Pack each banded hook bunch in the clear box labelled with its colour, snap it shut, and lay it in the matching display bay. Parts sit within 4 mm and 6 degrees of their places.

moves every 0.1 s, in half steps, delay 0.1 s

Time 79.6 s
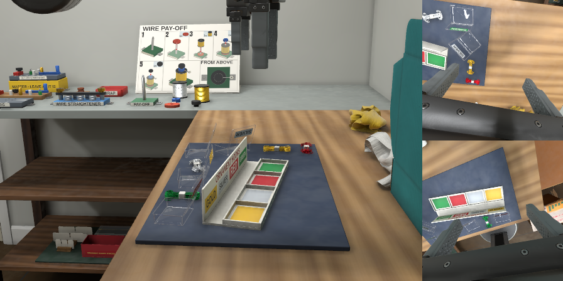C516 R520522424500600500478500403110e446490418 L518529539500600500522500598110e485435584

hold
B500500496
B500500484
B500500468
R499500494 L501498494 B500500453
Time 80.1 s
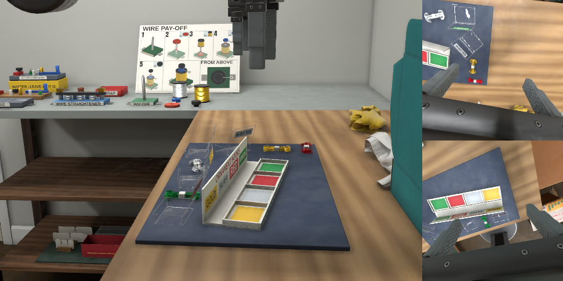C516 R518522420500600500475500403110e445490417 L519529536500600500525500597110e487435582

L501498492 B500500442
R499502492 B500500433
L499500496 B500500429
B500500428
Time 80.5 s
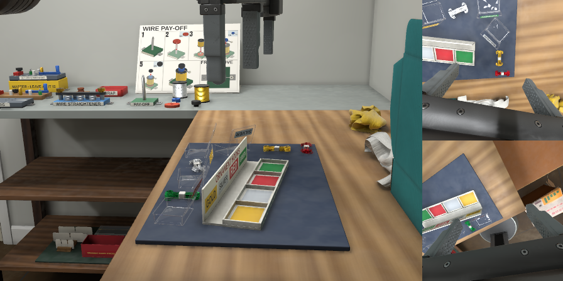C516 R505522394500600500458500409110e434490405 L527529507500600500542500591110e503435562

R498498502 B500500431
B500500438
B500500448
B500500460
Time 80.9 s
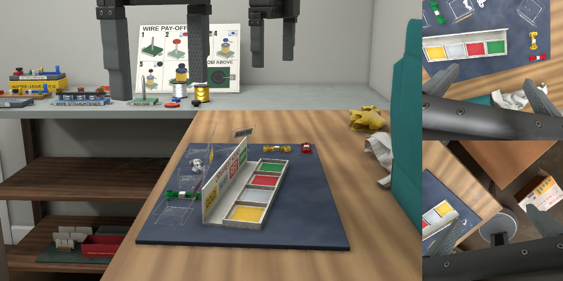C516 R486522369500600500441500419110e417490394 L530529476500600500559500581110e517435533

R501498504 L499498504 B500500476
L501500506 B500500490
R503498508 L501500508
hold
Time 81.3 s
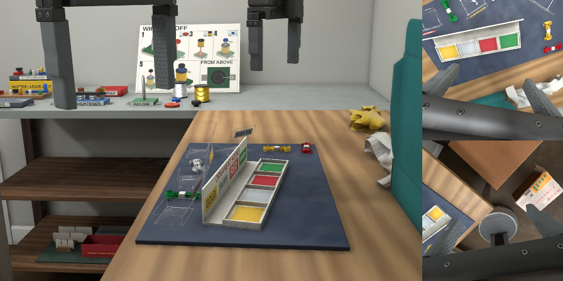C516 R479522362500600500436500423110e410490391 L529529466500600500564500577110e521435521

hold
hold
hold
hold
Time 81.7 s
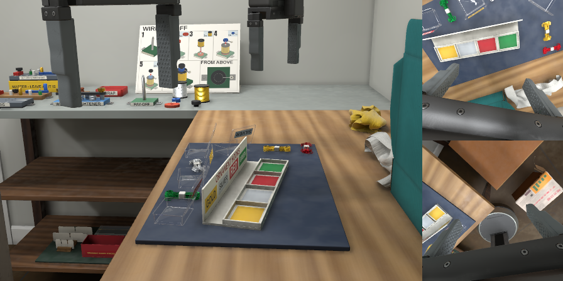C516 R479522363500600500436500423110e410490391 L529529467500600500564500577110e521435521

hold
L498502502
L493510505500504500500
L482522511500510500500
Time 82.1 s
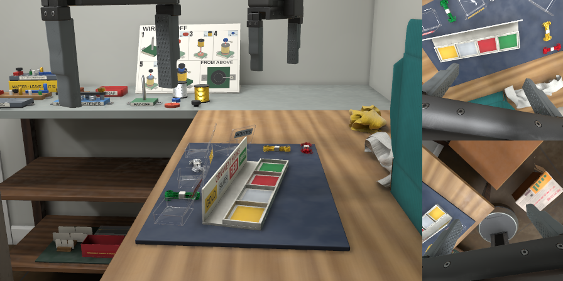C516 R479522363500600500436500423110e410490391 L529529467500600500564500577110e521435521

L465542520500520500500
L450560528500528500500
L435578539500536500500
L428588544500540500460
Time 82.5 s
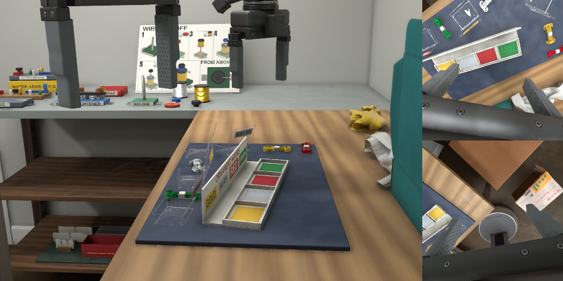C516 R479522363500600500436500423110e410490391 L521539472500600500575500566110e520440524

L423594547500542500460e489550520
L422592545498542500460
L422592543498542500500
L426590542500542500460
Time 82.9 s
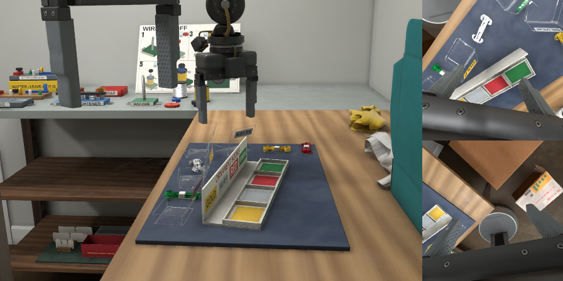C516 R479522363500600500436500423110e410490391 L505558481500600500592500540087e518450528

L435580539500538500460
L445570533500530500464
L467552520500518500500e488532498
L483538509500508500500e493520493
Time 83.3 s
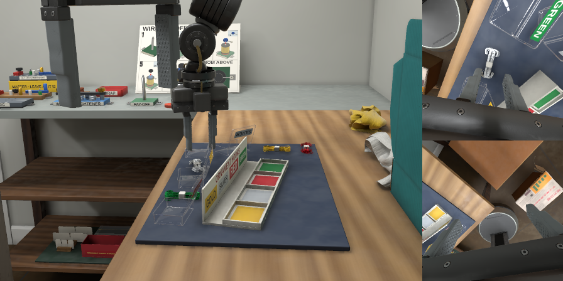C516 R479522363500600500436500423110e410490391 L492575489500600500599500516030e514462531

L496520503
hold
hold
hold
L500508500
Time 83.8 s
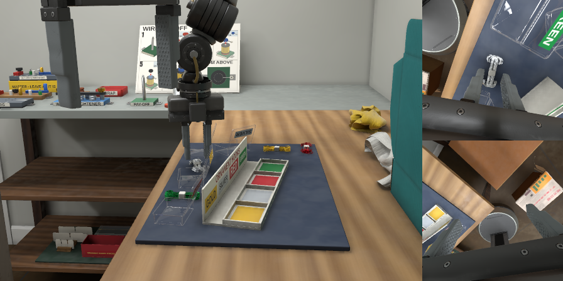C516 R479522363500600500436500423110e410490391 L491578490500600500599500514030e513465530

L500516500500498500500
L500522500500496500500
L500522500500498500480
L500514500
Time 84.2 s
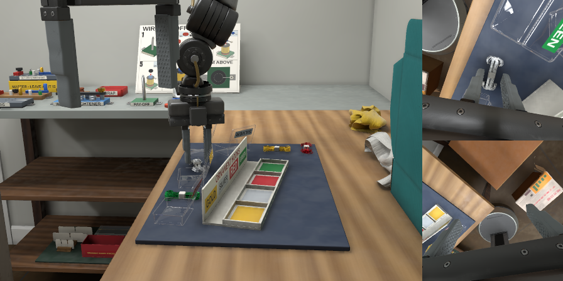C516 R479522363500600500436500423110e410490391 L492581490500600500599500516030e512467529

hold
hold
L500496500500500500497
L500484500
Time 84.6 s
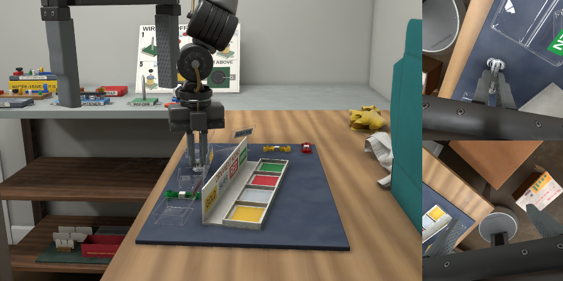C516 R479522363500600500436500423110e410490391 L492583490500600500599500516011e512468529

L500466500
L503438504500504500500
L508416513500512500500
L524416535500532500500e516430550
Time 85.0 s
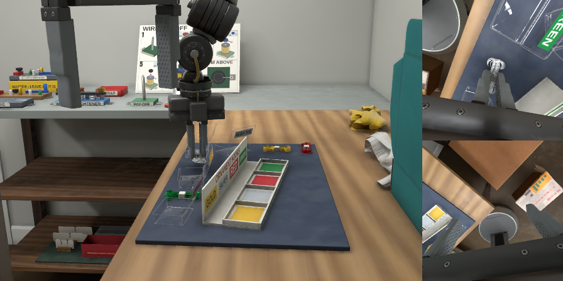C516 R479522363500600500436500423110e410490391 L492576490500600500599500515011e513464531

L538436557500554500500e508432563
L550464571500568500500
L555488578500574500500
L556500580500576500500
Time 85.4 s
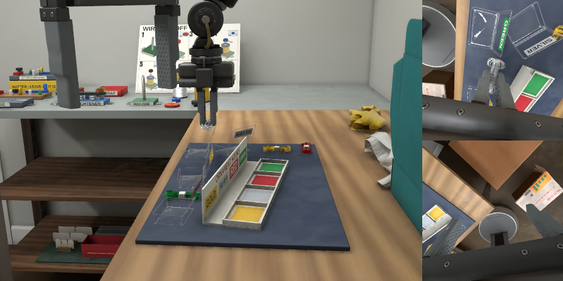C516 R479522363500600500436500423110e410490391 L499562500500600500598500481011e515451544

L553502577500576500500
L550506569500570500500e478492552
L540516558500560500500e483498535
L518540534502540500500
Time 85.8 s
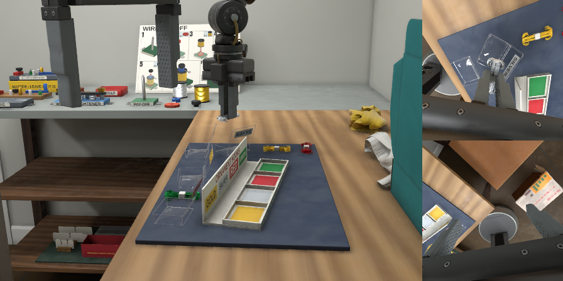C516 R479522363500600500436500423110e410490391 L510563516500600500575500434011e511447557

L499560506500520498500
L491558493
L491540493
L493520495
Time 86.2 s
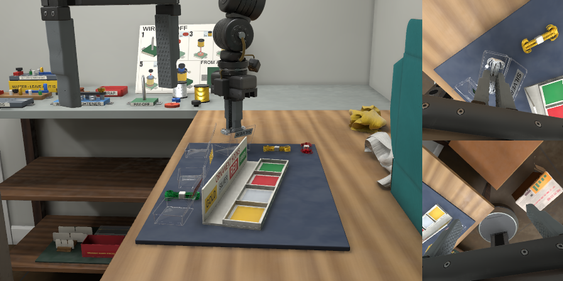C516 R479522363500600500436500423110e410490391 L512573520500600500561500421011e510452555

hold
hold
hold
L500500498
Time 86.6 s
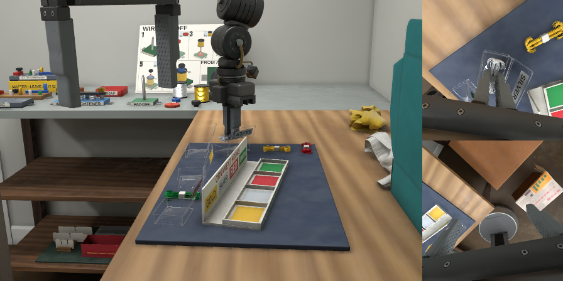C516 R479522363500600500436500423110e410490391 L511576519500600500561500421011e510454554

L500504498
L502510498
L502516498
L500522498
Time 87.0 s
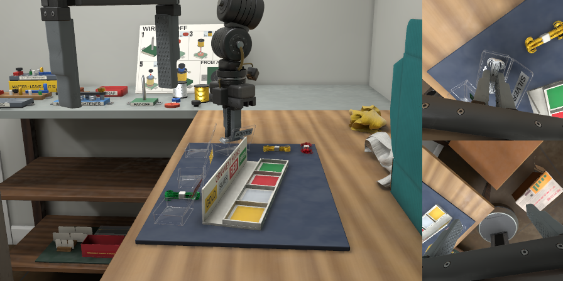C516 R479522363500600500436500423110e410490391 L511577519500600500562500421011e510455553

L500524500
L500524498
L500516500
hold
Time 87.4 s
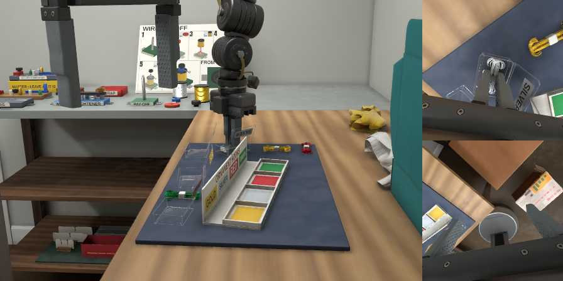C516 R479522363500600500436500423110e410490391 L511582518500600500562500421011e510458551

hold
L498502500500500500508
hold
hold
L500502500
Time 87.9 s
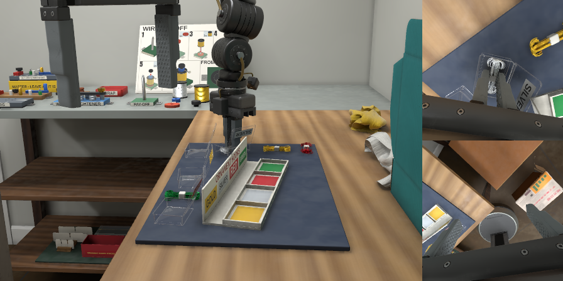C516 R479522363500600500436500423110e410490391 L511583518500600500562500421019e510459550

L500496500
L500484502
L500466502
L500440500
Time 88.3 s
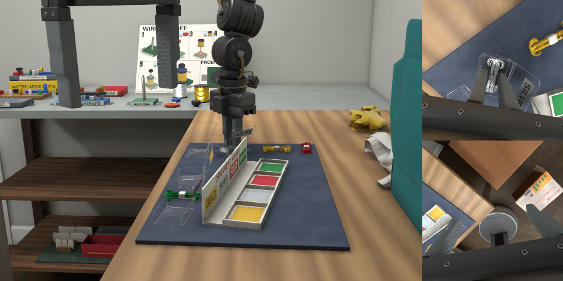C516 R479522363500600500436500423110e410490391 L511581519500600500562500421019e510458551

L505422493500500500481e506448523
L515426481e508454511
L523444468
L535468454
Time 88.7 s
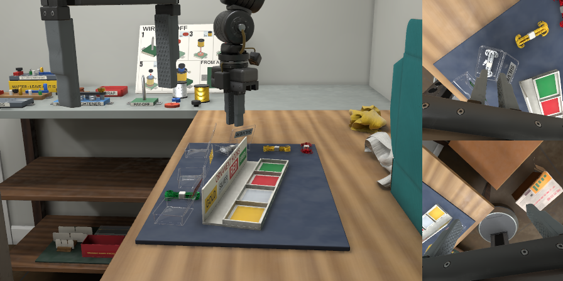C516 R479522363500600500436500423110e410490391 L513566516500600499562499421011e511449556

L542490447
L535512454
L522526472
L505534493
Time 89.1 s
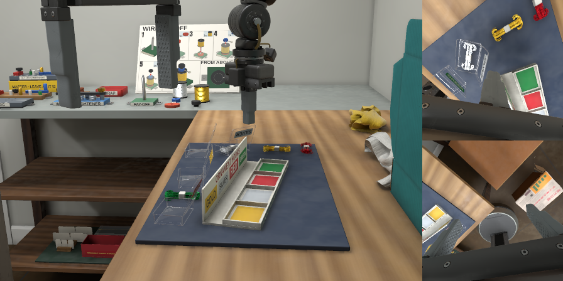C516 R479522363500600500436500423110e410490391 L520566507500600500562500421000e514449548

L493532507
L481518523
L472502537
L467496544
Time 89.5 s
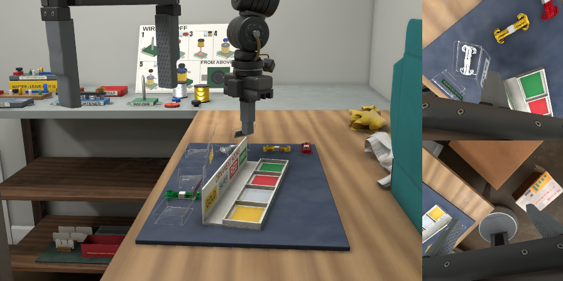C516 R479522363500600500436500423110e410490391 L519571509500600500562500421000e513452547

L464502542e489494532
L468516540
L475528532
L482536525
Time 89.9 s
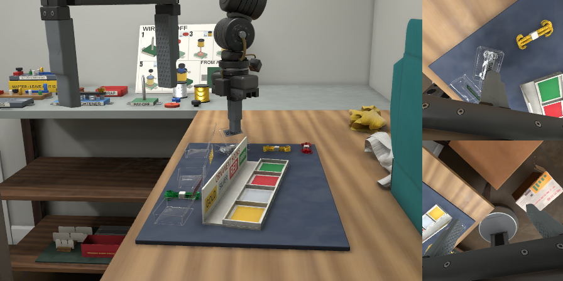C516 R479522363500600500436500423110e410490391 L512572518500600500562500421000e511451554

L488538514
L493532505
L496524503
L498522500
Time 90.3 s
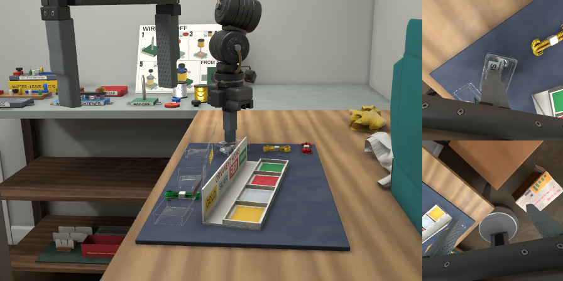C516 R479522363500600500436500423110e410490391 L510579520500600500562500421000e510456554

L498526500
hold
hold
L498510500
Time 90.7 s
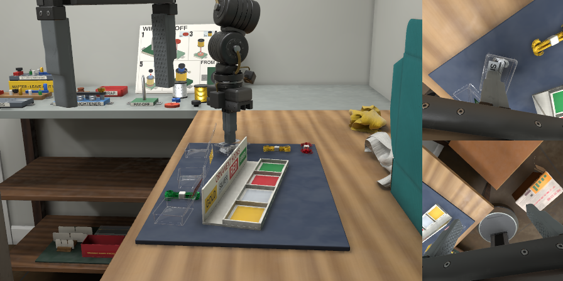C516 R478522363500600500436500423110e410490391 L510579520501600500562499421000e510456553

L500496500
L503490495
L509484491500500500540
L504486489500500500540
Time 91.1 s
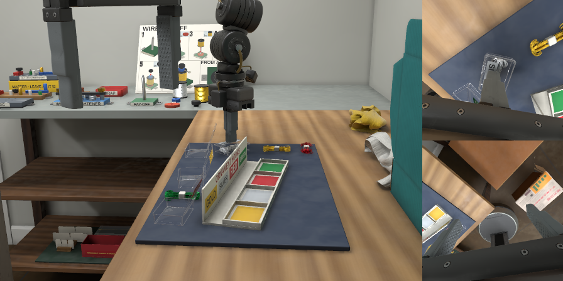C516 R480522363500600500436500423110e410490391 L511578520500600500562500421000e510456554

L499492496500500500540
L500498498500500500540
L502500500500500500532
hold
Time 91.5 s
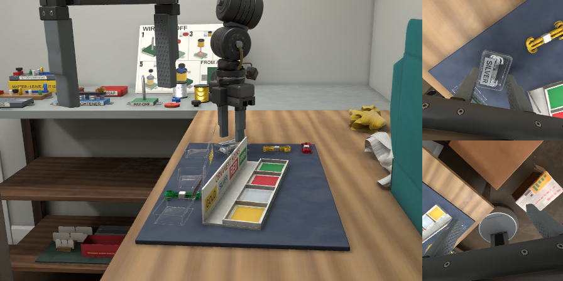C516 R479522363500600500436500423110e410490391 L511577519500600500562500421054e510455554

L500500500
hold
hold
hold
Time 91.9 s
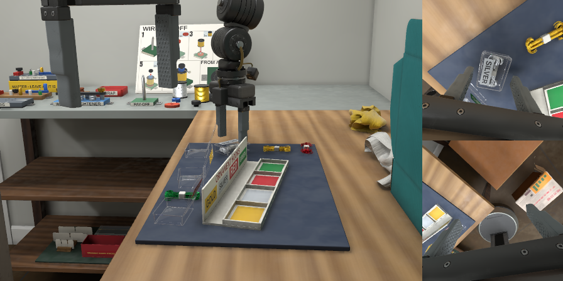C516 R479522363500600500436500423110e410490391 L511577519500600500562500421064e510455554

hold
L500510500
L500518498
L500522498
L500522500500500500484
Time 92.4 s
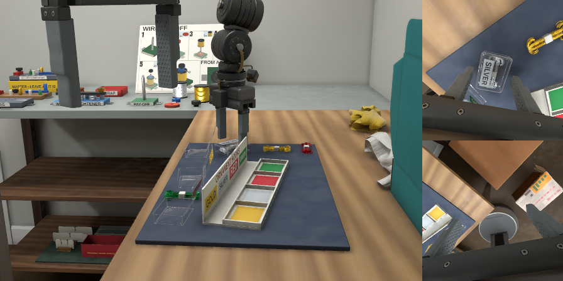C516 R479522363500600500436500423110e410490391 L511579519500600500562500421064e510456553

L500514500
hold
hold
L500498500
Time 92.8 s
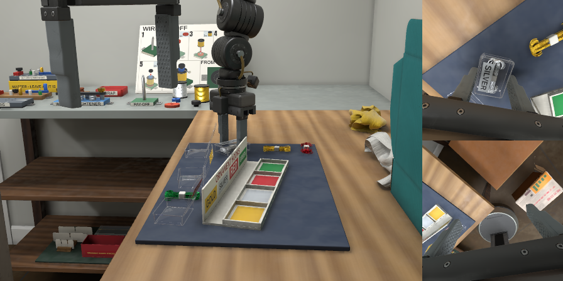C516 R479522363500600500436500423110e410490391 L511582519500600500561500421050e510458551

L503486495
L510468488500500500497e508478499
L523444478500500500497e512462500
L533426464500504500497
